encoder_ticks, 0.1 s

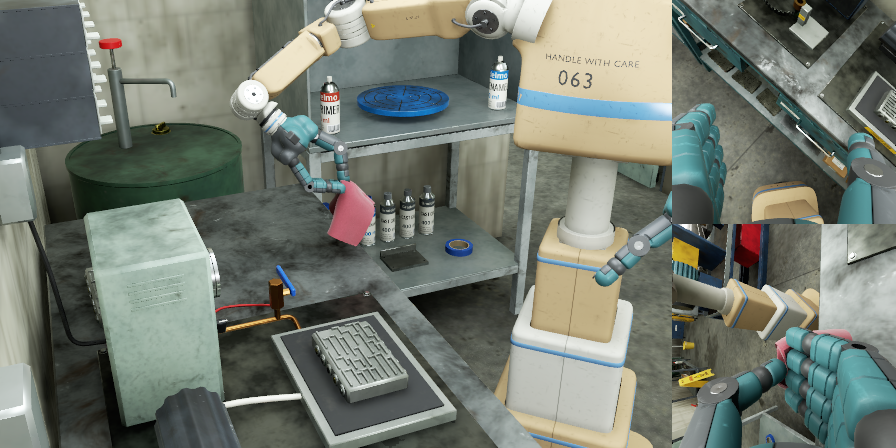R joints -23 81 79 126 -97 27, 212 -530 180, -18 72 -67, 54 -49 -68, 0, tips 0 -11 176, 43 13 182, 14 13 182, -14 13 182, -43 13 182. L joints 27 11 114 20 -103 108, 595 176 248, 53 -21 -82, -6 -98 21, 156, tips 0 97 180, 43 -93 183, 14 -93 183, -14 -93 183, -43 -93 183. Torso joints 677. Camera 1656 127 837, -82 -38 -44, -41 91 -2
1790,2973,2948,3480,950,2360,0,0,-11,176,43,13,182,14,13,182,-14,13,182,-43,13,182,2353,2170,3340,2280,873,3274,156,0,97,180,43,-93,183,14,-93,183,-14,-93,183,-43,-93,183,677

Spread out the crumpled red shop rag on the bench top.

1791,2973,2948,3480,950,2360,0,0,6,167,43,5,179,14,5,179,-14,5,179,-43,5,179,2353,2170,3340,2280,873,3274,156,0,97,180,43,-93,183,14,-93,183,-14,-93,183,-43,-93,183,677
